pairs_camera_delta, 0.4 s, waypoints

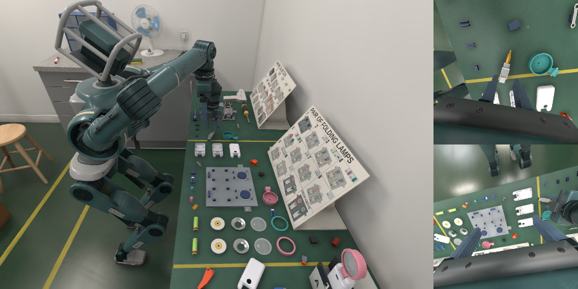R -48 -135 848, -4 79 61, -3 -61 79, 110. L -26 -85 1142, -4 79 61, 95 21 -22, 32. Base. Camera 695, 4 -79 -61

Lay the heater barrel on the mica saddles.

R: position x=+0 y=+0 z=+0 | L: position x=-5 y=+35 z=+31 rotation rx=-0.3 ry=+1.6 rz=+1.1
